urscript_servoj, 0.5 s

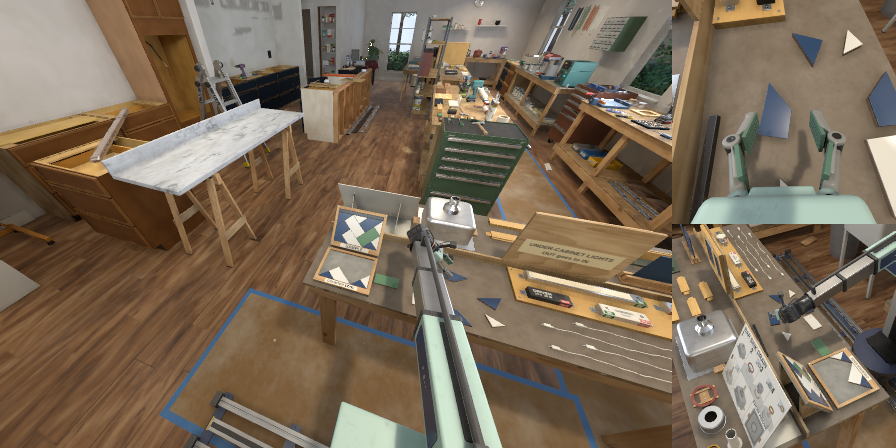R joints -6 78 158 147 -48 -90 -73, 783 -95 872, -5 -75 -66, -100 9 -2, 65. Torso joints 688. Base. Camera 35 196 1685, 71 23 -66, 31 -95 0
servoj([-0.1019, 1.3657, 0.158, 0.147, -0.8352, -1.5637, -1.2795])
rq_move(81)
set_torso([0.688])
set_base([0.000, 0.000, 0.0000])

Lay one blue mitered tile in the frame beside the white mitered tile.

servoj([-0.0552, 1.3558, 0.180, 0.170, -0.8333, -1.6657, -1.2080])
set_base([0.000, 0.000, 0.0001])
